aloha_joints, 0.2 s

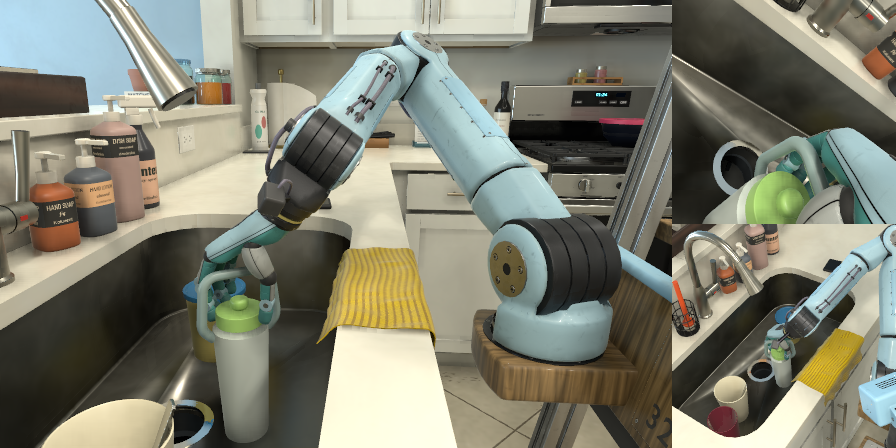R joints 68 55 106 145 -95 71 98, 644 -24 183, -2 0 -100, 99 -16 -2, 53, tips 15 14 124, 21 81 125, 4 83 125, -12 75 121, -28 78 109. Torso joints 488. Camera 477 525 452, 7 -96 -26, -100 -8 0
[1.188, 0.956, 1.844, 2.524, -1.658, 1.237, 1.709, 0.56, 0.015, 0.014, 0.124, 0.021, 0.081, 0.125, 0.004, 0.083, 0.125, -0.012, 0.075, 0.121, -0.028, 0.078, 0.109, 0.488]

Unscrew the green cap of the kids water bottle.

[1.187, 0.958, 1.840, 2.526, -1.661, 1.235, 1.710, 0.40, 0.018, 0.047, 0.116, 0.019, 0.063, 0.122, 0.004, 0.071, 0.123, -0.012, 0.072, 0.121, -0.028, 0.077, 0.109, 0.487]
